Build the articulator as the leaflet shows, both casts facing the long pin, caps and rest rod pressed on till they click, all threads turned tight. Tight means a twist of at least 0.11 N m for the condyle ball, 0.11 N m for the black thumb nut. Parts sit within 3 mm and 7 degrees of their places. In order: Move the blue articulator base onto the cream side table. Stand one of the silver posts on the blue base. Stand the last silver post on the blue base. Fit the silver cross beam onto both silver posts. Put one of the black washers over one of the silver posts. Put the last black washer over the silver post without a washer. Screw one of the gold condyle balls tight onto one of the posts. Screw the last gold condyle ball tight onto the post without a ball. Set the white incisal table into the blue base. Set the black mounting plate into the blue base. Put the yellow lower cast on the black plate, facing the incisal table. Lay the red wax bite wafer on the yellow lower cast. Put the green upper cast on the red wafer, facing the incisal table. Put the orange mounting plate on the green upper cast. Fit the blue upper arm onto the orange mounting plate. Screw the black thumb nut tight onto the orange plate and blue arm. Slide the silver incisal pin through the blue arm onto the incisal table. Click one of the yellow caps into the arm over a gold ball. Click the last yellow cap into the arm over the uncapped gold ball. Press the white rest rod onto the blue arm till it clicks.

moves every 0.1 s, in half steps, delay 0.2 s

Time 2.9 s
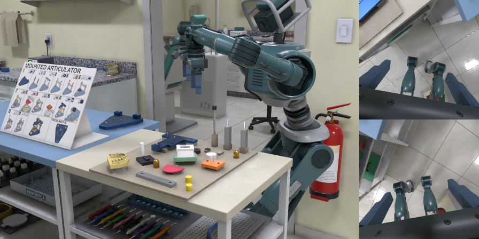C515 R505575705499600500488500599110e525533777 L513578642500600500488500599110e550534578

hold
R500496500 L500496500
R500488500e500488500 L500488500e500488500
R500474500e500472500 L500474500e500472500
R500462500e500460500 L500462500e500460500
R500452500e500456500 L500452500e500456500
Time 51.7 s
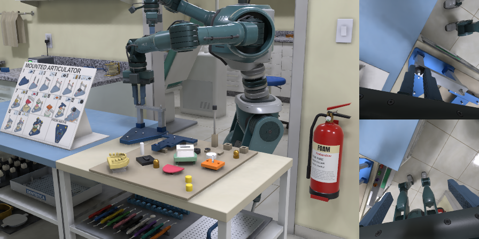C515 R468535706499600500492500600110e491493777 L458590635500600499594500466017e502521576

hold
L500502500499500502510
hold
hold
hold
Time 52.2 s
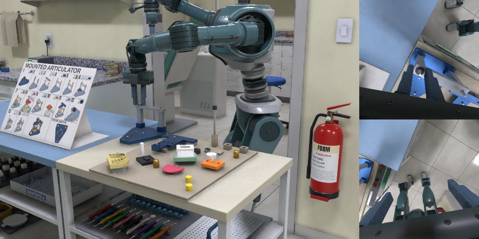C515 R468535706499600500492500600110e491493777 L458590636499600499594501466027e502521576

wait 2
L502482499
L507462492
L520462462e531476466
L536480430
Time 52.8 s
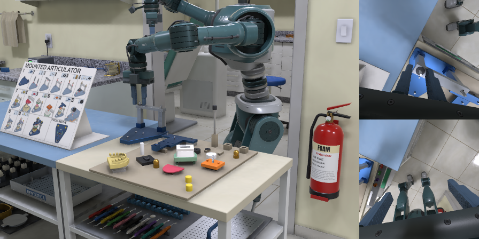C515 R468536706499600500492500600110e491493777 L459588635499600499594500466027e502521576

L545502414
L548520410501502498503
L548528410
L546530412
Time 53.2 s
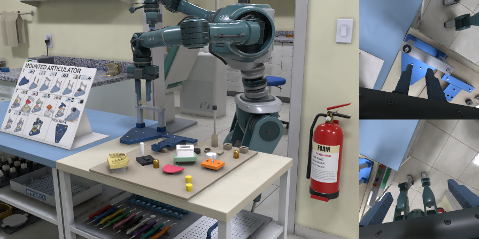C515 R468535706499600500492500600110e491493777 L465584623499600499594501466027e512518565

L548530410
L548530410
L546528412
L546528412
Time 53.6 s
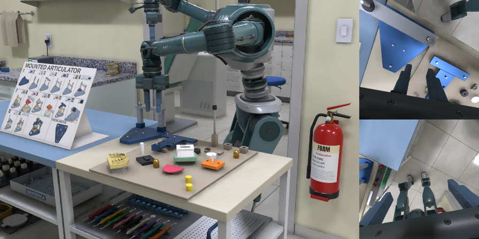C515 R468535706499600500492500600110e491493777 L475590604500600500594500465030e530522554

L548530410
L548530410
L550528413
L554526418
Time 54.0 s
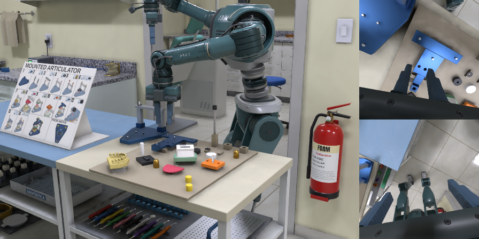C515 R468535706499600500492500600110e491493777 L486596584500600500594500465030e549523549

L571522440
L588516466
Re500500500 L597510496e600498514
L596510515
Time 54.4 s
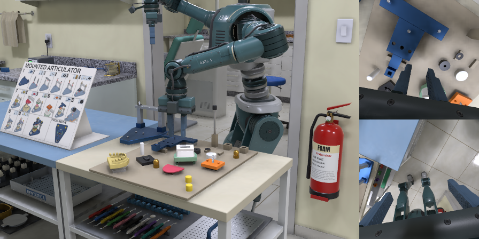C515 R468535706499600500492500600110e491493777 L498602568500600500594500465030e567523548

L574516519
L551522511
L524516505
hold
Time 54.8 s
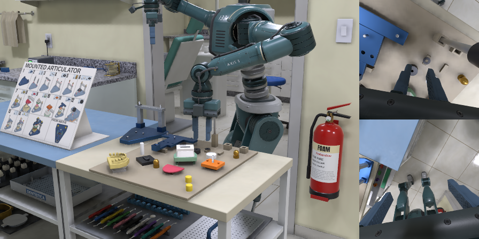C515 R468535706499600500492500600110e491493777 L518604569500600499594500465030e585522551

hold
L500500500
L500504500
L500516500
L500528500
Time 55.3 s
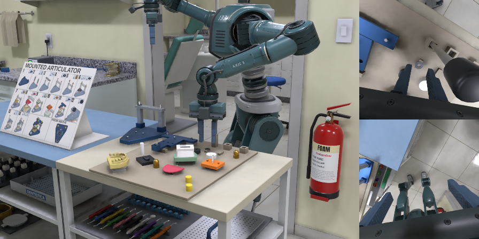C515 R468535706499600500492500600110e491493777 L521606570500600499594500465030e587521552

L500530500
L500524500
L500512500
hold
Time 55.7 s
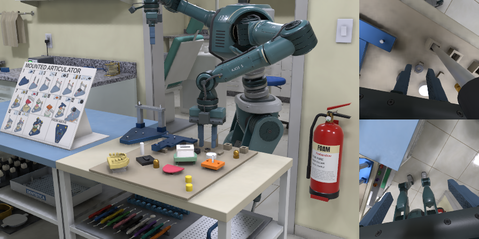C515 R468535706499600500492500600110e491493777 L521611570500600499594500465030e584521551

L500500500
L500500500500500500497
hold
L500500500500500500497
L500500500500500500497
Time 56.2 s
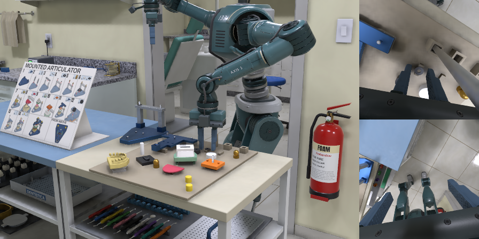C515 R468535706499600500492500600110e491493777 L521613570500600499594500465029e583521550

L500500500500500500497
L500500500500500500497
L500500500500500500497
L500500500500500500497
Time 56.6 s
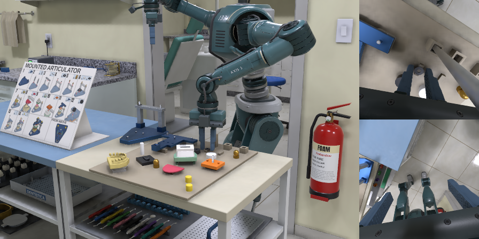C515 R468535706499600500492500600110e491493777 L521613570500600499594500465023e583521550

L500500500500500500497
L500500500500500500497
L500500500500500500497
hold
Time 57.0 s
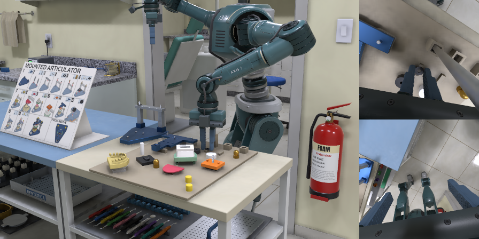C515 R468535706499600500492500600110e491493777 L521613570500600499594500465017e583521550

L500500500500500500497
hold
L500500500500500500497
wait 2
L494480500
L484462499500498500500
L452460494500494500500
L422472489500492500500
L404482493500490500500
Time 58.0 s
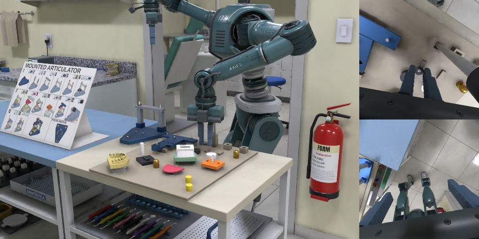C515 R468535706499600500492500600110e491493777 L518608569500600499594500466017e584521551

L404486506500490500500
L422478537500490500500
L442468566500492500500
L458460583499492502500
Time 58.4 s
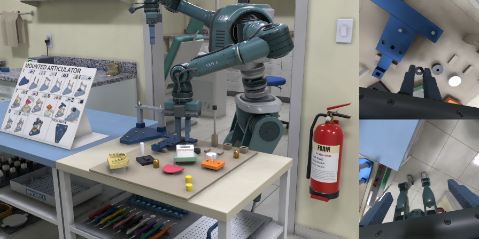C515 R468535706499600500492500600110e491493777 L498604570500600499596499473017e568523548

L469458589500490500500e436494503
L474460590500490500500e431488506
L474460590500492500500e428488511
L474460590500492500500e425490519
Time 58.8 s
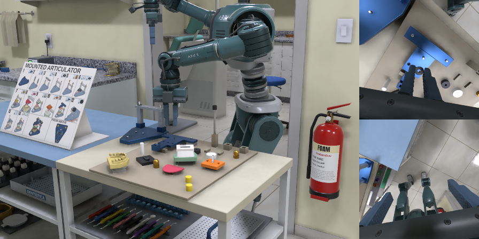C515 R468535706499600500492500600110e491493777 L490595587500600499598500480017e553523548

L474460590500490500500e422486522
L472462590500490500500e415484530
L474466586502492501500e420482536
L479484569502494501500e439490529
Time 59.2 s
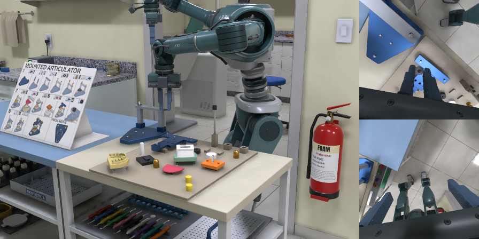C515 R468535706499600500492500600110e491493777 L484586607500600499599500486017e536520552

L485502548500494500500
L492506525
hold
L500500500502500501500
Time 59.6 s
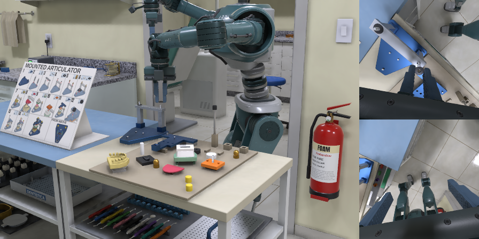C515 R468535706499600500492500600110e491493777 L480584620500600499600500491017e522518559

hold
hold
L500504500
L501510498
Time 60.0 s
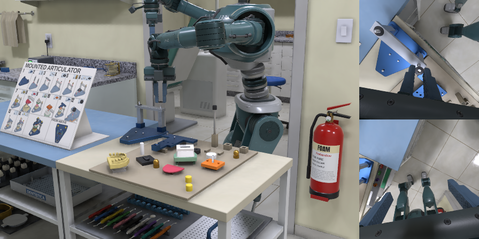C515 R468535706499600500492500600110e491493777 L480584620500600499600500491017e522518559

L501512498
L500512500
L500514500
L500514500
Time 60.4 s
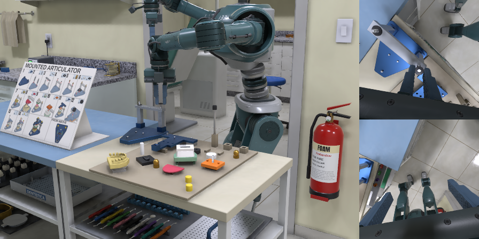C515 R468535706499600500492500600110e491493777 L480586620500600499600500491017e522519559

L498514499
L498514499
L500510500
hold
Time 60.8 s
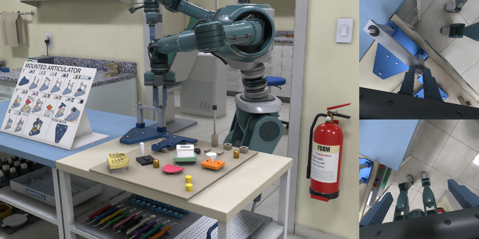C515 R468535706499600500492500600110e491493777 L480589620500600499600500491017e521520559

L500500500500500500497
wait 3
L500500500500500500511
hold
hold
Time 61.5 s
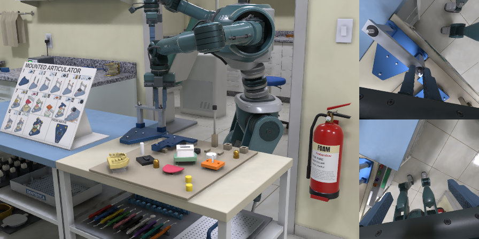C515 R468535706499600500492500600110e491493777 L480590620500600499600500491016e521521559

hold
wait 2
L501478498500498500500
L501456490500496500500
L501462454500486500500
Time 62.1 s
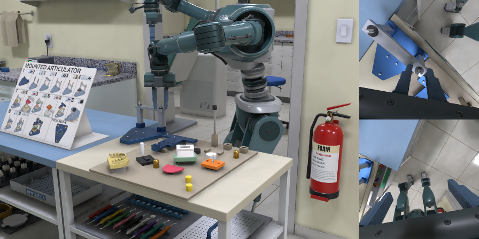C515 R468535706499600500492500600110e491493777 L480590620500600499600500491027e521521559

L501482416500478500500
L501504396500474500500
L501520394500474500503
L501528396500472500500
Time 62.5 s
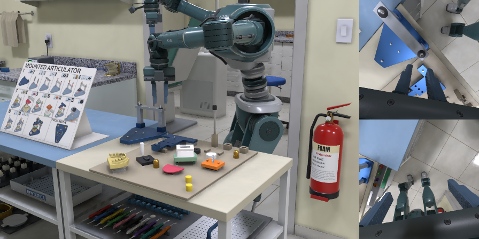C515 R468535706499600500492500600110e491493777 L480583611500600499600500501027e529519555

L499528395500472500500
L499528393500474500500
L501528394498474499500
L501528396498472499500
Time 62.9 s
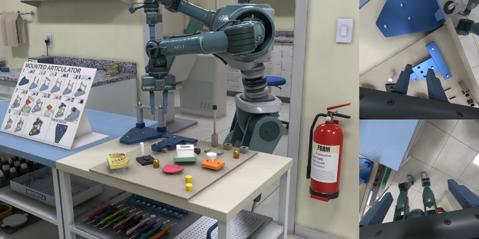C515 R468535706499600500492500600110e491493777 L480588588500600500598500521030e544522550

L501528396500472500500
L499528393500472500500
L499528393498474501500
L500530398498474501500
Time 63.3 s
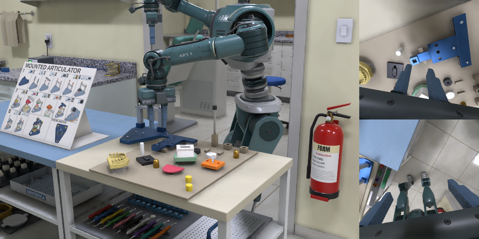C515 R468535706499600500492500600110e491493777 L480594565500600500592500540030e551523548

L501534402500474500500e492500500
L500536425500478500500e485498500
L498534451498484501500
L499522477
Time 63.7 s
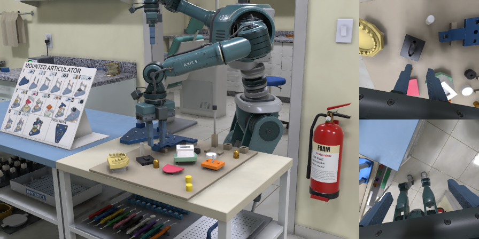C515 R468535706499600500492500600110e491493777 L481601543501600500582500557030e552524548

L500506492500498500500
L500500500
hold
hold
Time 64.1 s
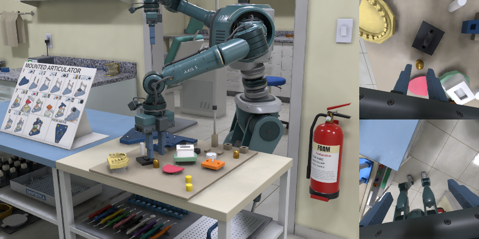C515 R468535706499600500492500600110e491493777 L481605536500600499578500563030e550524548

hold
L499520502
L501540502500498500500
L499542502
L500532500
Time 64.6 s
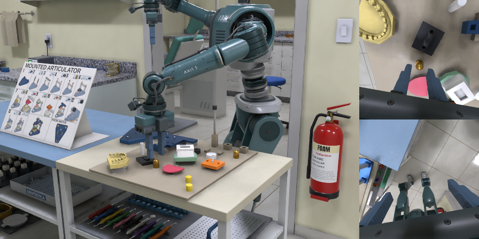C515 R468535706499600500492500600110e491493777 L481607536500600499578500563030e549524549

L500516500
hold
hold
L500500500498500499470
